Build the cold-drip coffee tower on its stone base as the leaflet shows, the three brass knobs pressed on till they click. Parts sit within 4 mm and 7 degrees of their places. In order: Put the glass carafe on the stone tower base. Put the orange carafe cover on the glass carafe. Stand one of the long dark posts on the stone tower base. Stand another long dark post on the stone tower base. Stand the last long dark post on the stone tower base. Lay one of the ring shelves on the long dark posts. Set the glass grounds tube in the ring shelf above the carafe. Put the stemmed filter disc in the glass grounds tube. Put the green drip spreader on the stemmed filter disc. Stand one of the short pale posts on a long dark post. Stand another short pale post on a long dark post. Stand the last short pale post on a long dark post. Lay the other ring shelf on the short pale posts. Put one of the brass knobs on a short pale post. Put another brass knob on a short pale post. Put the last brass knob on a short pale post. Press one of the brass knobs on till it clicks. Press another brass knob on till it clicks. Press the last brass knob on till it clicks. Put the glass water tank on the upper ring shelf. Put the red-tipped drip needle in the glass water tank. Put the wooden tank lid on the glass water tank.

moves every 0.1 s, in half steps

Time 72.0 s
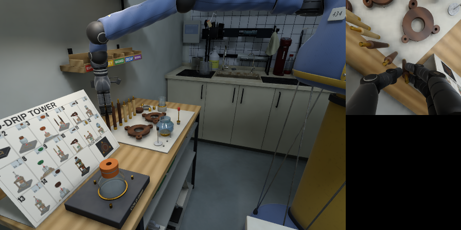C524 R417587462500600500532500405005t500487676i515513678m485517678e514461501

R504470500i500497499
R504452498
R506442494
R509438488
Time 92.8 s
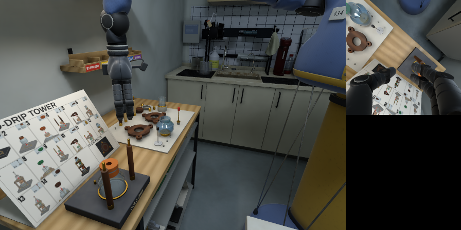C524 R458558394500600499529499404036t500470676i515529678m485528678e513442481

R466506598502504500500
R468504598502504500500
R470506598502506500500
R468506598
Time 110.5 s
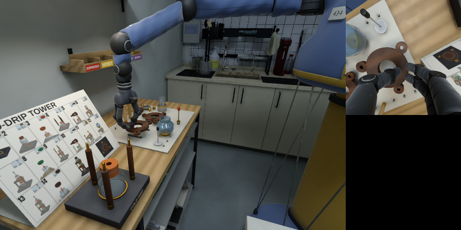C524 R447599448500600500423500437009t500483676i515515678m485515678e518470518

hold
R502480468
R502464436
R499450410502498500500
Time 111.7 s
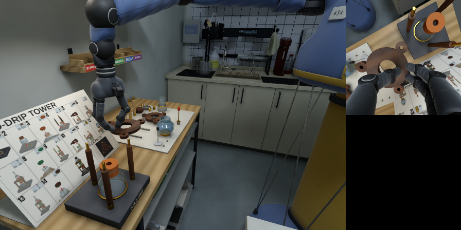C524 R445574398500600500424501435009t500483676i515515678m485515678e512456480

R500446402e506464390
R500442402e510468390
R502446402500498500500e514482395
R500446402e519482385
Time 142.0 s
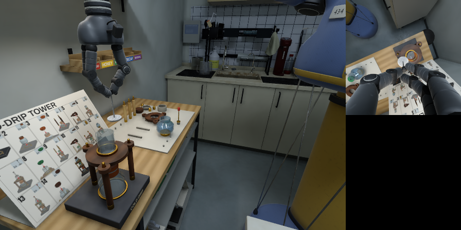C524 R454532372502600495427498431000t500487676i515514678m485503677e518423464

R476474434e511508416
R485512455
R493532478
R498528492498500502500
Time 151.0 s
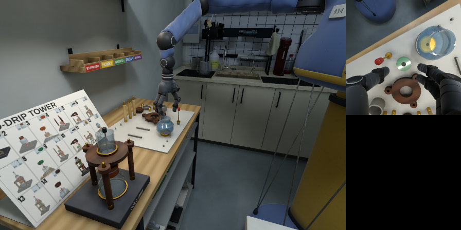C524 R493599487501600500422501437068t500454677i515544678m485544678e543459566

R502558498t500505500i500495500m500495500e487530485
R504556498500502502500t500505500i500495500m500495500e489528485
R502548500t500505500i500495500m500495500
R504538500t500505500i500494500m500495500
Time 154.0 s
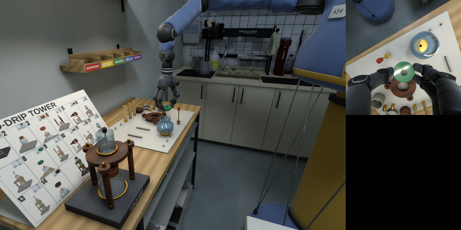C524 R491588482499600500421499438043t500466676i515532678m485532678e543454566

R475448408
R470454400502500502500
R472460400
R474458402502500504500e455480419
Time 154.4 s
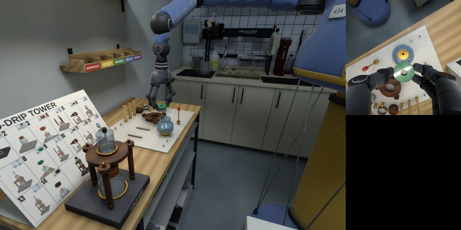C524 R486580465498600501421500438043t500466676i515532678m485532678e533450551

R474458402
R474460400502498504500
R472460402
R472460400500500504500e467482416
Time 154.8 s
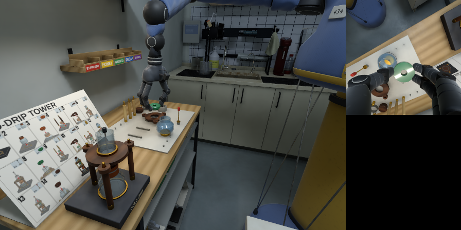C524 R478571442496600502422498438043t500466676i515532678m485532678e524446533

R472460402
R474458400502500504500
R474458402e474482402
R474458400502500504500e480454395
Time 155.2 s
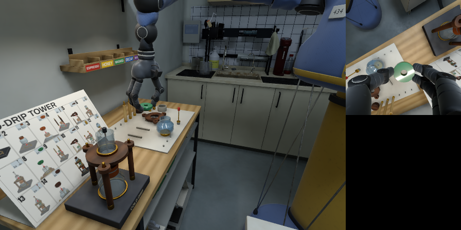C524 R472563421494600503422498438043t500466676i515532678m485532678e518441514

R472460402e484454391
R472458400500500504500e488470399
R474460402500500504500e490488403
R472458402e492494401
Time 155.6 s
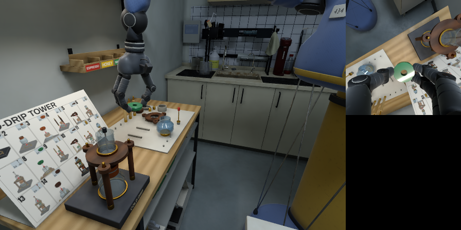C524 R465555401492600504422497438043t500466676i515532678m485532678e515433492

R474458402502500504500e496494398
R474458400e500492396
R474460400500500504500e509474388
R472460400500500506500e515468381
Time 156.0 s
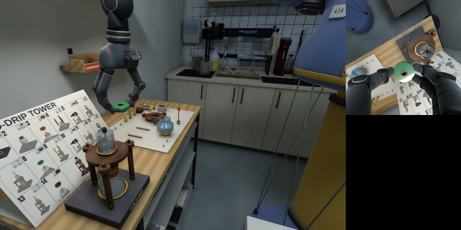C524 R459548383491600504422496438043t500466676i515532678m485532678e516429470

R474460402e517480381
R475466406502500504500
R482496429
R489528455
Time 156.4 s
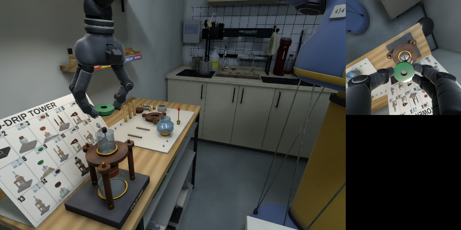C524 R453544363490599506422495438043t500466676i515532678m485532678e519427448

R495538482
R500528494
R504514500
hold
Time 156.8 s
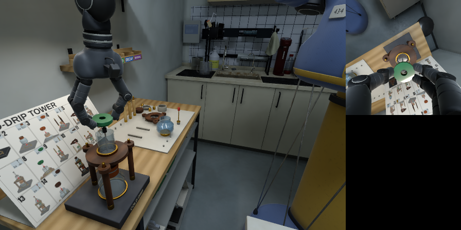C524 R452550362489599505422495438043t500466676i515532678m485532678e518432446

R504496498500500502500
hold
hold
hold
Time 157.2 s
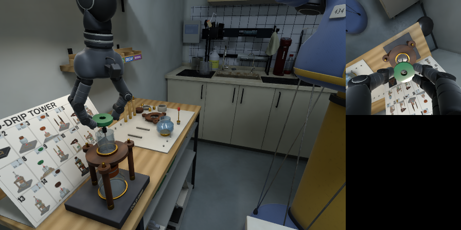C524 R453549362488599505422494438043t500466676i515532678m485532678e518432446

hold
hold
R504498500
hold
R504496500
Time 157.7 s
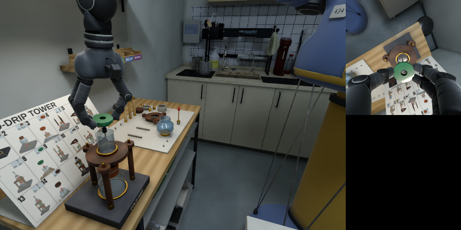C524 R453550362488599505422494438043t500466676i515532678m485532678e518432446

hold
hold
R504498498
R504502498
R506510498
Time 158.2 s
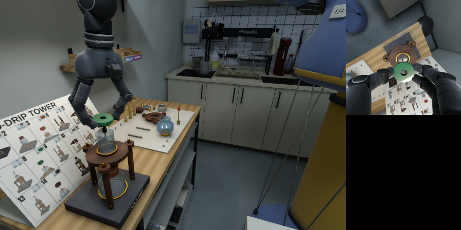C524 R453550362488599505422494438043t500466676i515532678m485532678e518432446

R504518498
R504522498
R502522498
R502520498
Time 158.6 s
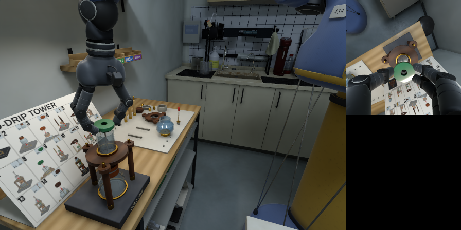C524 R453554362489599505422494438043t500466676i515532678m485532678e518435446

R504514498
R508506496
R506500498498498496500e501508490
R502502500497498490500e501514488
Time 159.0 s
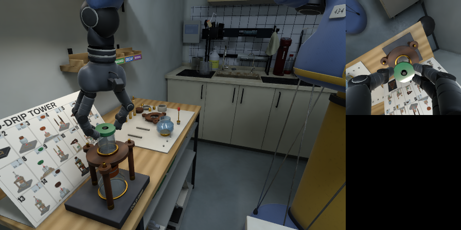C524 R453557362490599505422495438043t500466676i515532678m485532678e518437446

R498502500495500486500
R496504500493500486500
R496502500495500488500
hold
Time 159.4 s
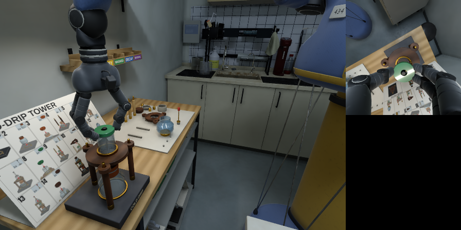C524 R452558362498600501422499437043t500466676i515532678m485532678e517440445

hold
hold
Rt500508498i500493498m500493498
Rt500499500i500499500m500499500
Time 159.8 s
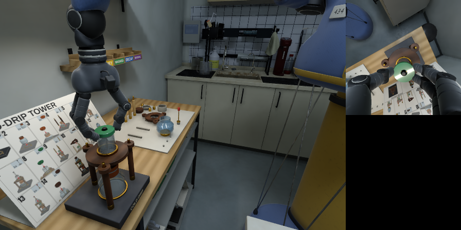C524 R452558362500600501422501437044t500466676i515532678m485532678e517440445

Rt500498500i500502500m500502500
Rt500498500i500503500m500503500
Rt500497500i500504500m500504500
Rt500495500i500507500m500507500
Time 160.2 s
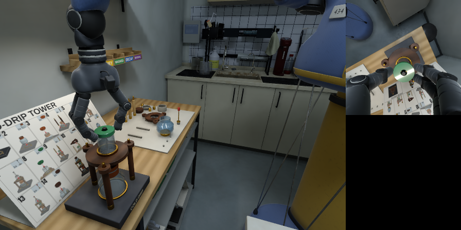C524 R452558362500600501422501437050t500463676i515535678m485535678e517440445

Ri500505500m500505500
hold
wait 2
R502494498
R502486498
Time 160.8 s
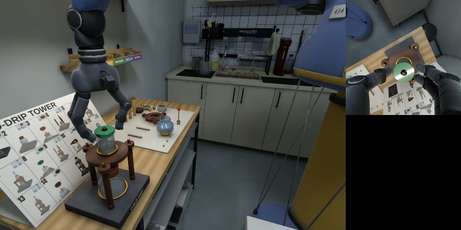C524 R452558362500600501422501437058t500459676i515540678m485540678e517440445

R506470506
R511446521500502500500
R517450547
R526476578500502500500e489476582
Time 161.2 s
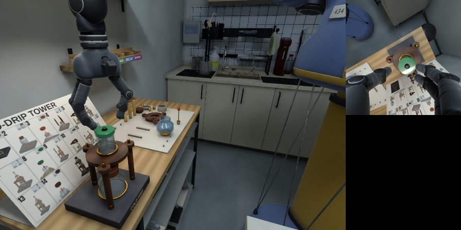C524 R454550367500600501421500438059t500459676i515540678m485540678e517434452

R526506600500504500500e486492597
R524516606500504498500e490498602
R522518603500504498500
R520516603
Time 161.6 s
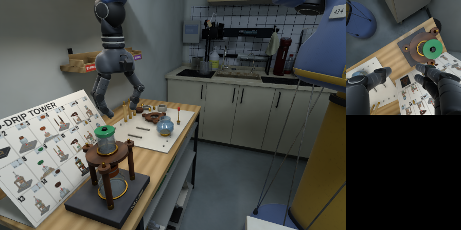C524 R459553388500600500420500440059t500459676i515540678m485540678e515432475

R516516605502504500500
R510516607502504500500e503508588
R506516607500504498500e507506587
R502514606500504498500e509510585
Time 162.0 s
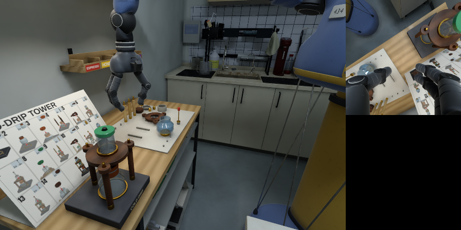C524 R461556408499600501419500442059t500459676i515540678m485540678e516432496

R496518606500504498500e511514581
R492518606500504500500e513514579
R488516603500504500500e514514571
R484514603502504500500e514514565
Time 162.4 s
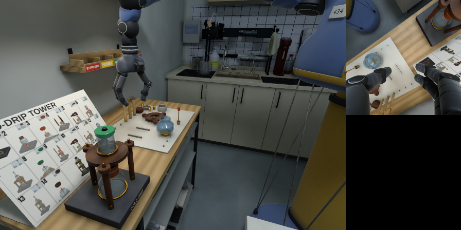C524 R459561433500600500417500445059t500459676i515540678m485540678e519434514

R478516603502504500500e515516559
R474516603500504500500e515514555
R470518602500504500500
R466516598500504500500
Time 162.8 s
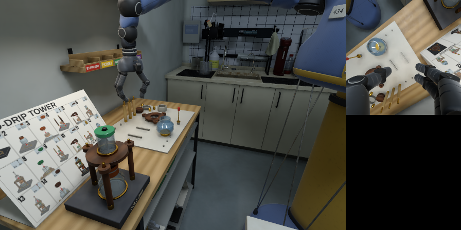C524 R453565456500600500415500447059t500459676i515540678m485540678e523436527

R462516596502504500500
R458516596502504502500e507518524
R454516594500504502500e506528526
R451516591500504502500e504546526
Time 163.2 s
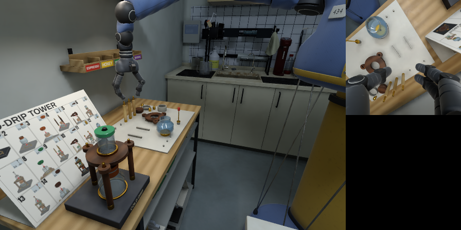C524 R444569476500600500414500449059t500459676i515540678m485540678e526440535

R449518591502504500500e499546512
R447522587502504500500e494534496
R454528569
R471544542502502502500
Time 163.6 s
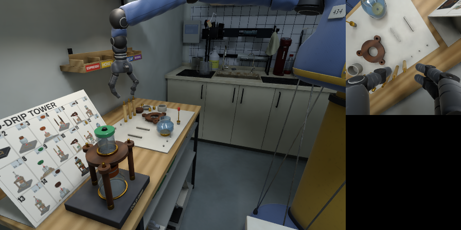C524 R434574493501600500412501452059t500459676i515540678m485540678e525447536

R487548519
R498538506
R502522500
hold
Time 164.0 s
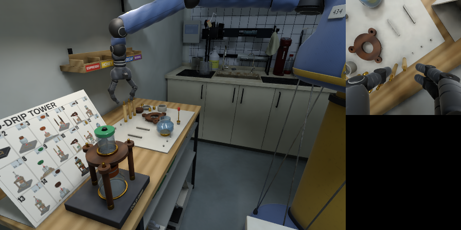C524 R431583497500600501412501452059t500459676i515540678m485540678e524452535

hold
hold
hold
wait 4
R504496496
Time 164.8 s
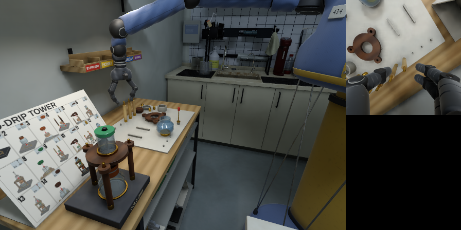C524 R431584497500600501412500452059t500459676i515540678m485540678e524453535

hold
hold
hold
R502500500t500504500i500495500m500495500
R504504500498498500500
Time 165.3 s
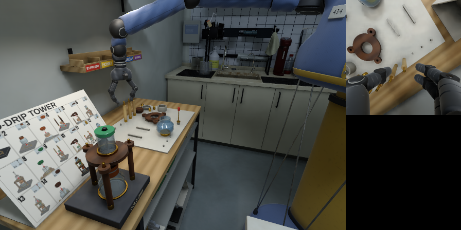C524 R431584497500600501412500452057t500459676i515539678m485539678e524453535

R504506498498496500500t500505500i500495500m500495500
R504506498t500504500i500495500m500495500
R504506498500496500500t500504500i500495500m500495500e496528496
R504510500t500504500i500495500m500495500e496532496
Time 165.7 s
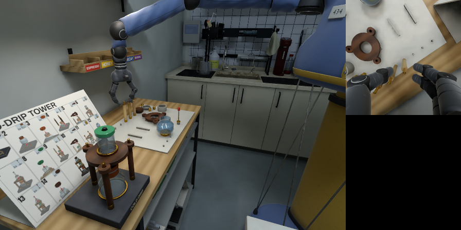C524 R431586497500600500414500450045t500465676i515533678m485533678e525455536

R504520500500496500500t500504500i500495500m500495500
R504530498t500504500i500495500m500495500
R504534496t500504500i500495500m500495500
R502530498t500504500i500495500m500495500
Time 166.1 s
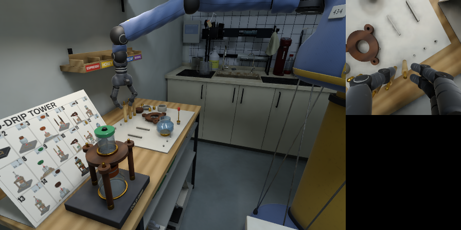C524 R432592497501600500414500448035t500470676i515527678m485527678e524460535

R502516500t500504500i500495500m500495500
Rt500504500i500495500m500495500
Rt500504500i500495500m500495500
Rt500504500i500495500m500495500
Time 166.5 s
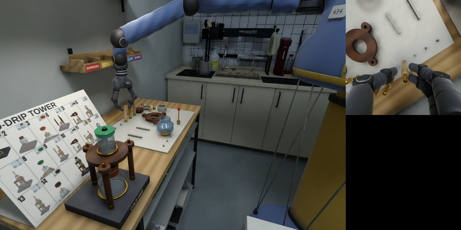C524 R431595497500600500414500448026t500474676i515522678m485522678e524461535

Rt500504500i500495500m500495500
Rt500504500i500495500m500495500
Rt500504500i500495500m500495500
Rt500504500i500495500m500495500
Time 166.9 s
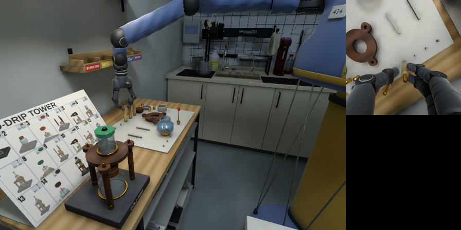C524 R431595497500600500414500448014t500479676i515516678m485516678e524461534

Rt500504501i500495500m500495500
R504496498t500504501i500494500m500495500
Rt500499500i500494500m500494500
Rt500503499i500498499m500498499
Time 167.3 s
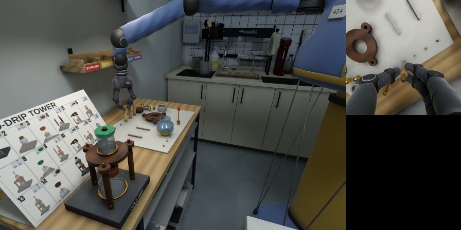C524 R432595497500600500414500448007t500482678i515511679m485512679e524461535

Rt500506497i500497498m500497498
R502488498t500508497
R502472498t500508497i500496498m500495498
R502454496
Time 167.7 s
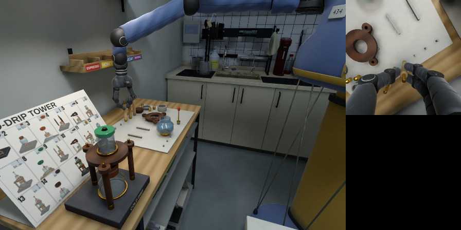C524 R431593497500600500414500448006t500483676i515511678m485512678e524460535

R504440494i500495498
R505438490
R505444488e497474490
R505462488
